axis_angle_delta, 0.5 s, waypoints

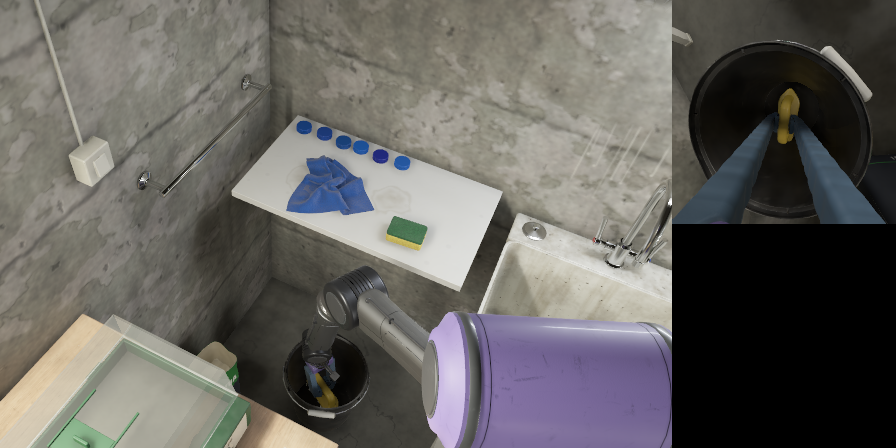R 750 111 136, 15 -15 -98, -25 95 -18, 25. Camera -161 525 2115, 61 -27 -75, -32 -94 7

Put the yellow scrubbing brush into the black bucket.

position: 0.0 0.0 -3.1; gripper: 1.5
